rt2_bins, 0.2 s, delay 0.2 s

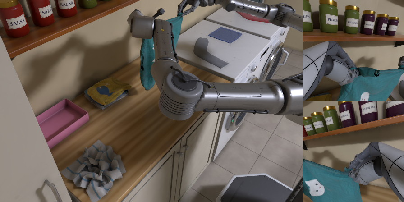R 759 -89 370, 11 79 -60, 95 9 29, 0, tips 19 51 132, 26 62 136, 7 57 135, -11 52 132. L 752 184 416, 13 -73 -67, -95 10 -29, 0, tips 19 -50 131, 18 -65 136, 5 -60 134, -11 -57 132. Base. Camera 54 969 915, 49 -56 -67, -76 -65 0

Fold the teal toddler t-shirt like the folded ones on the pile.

0 129 128 130 129 127 128 255 127 128 129 128 128 128 128 128 128 128 128 128 129 129 130 128 128 129 255 128 128 128 128 128 128 128 128 128 128 128 128 128 128 128
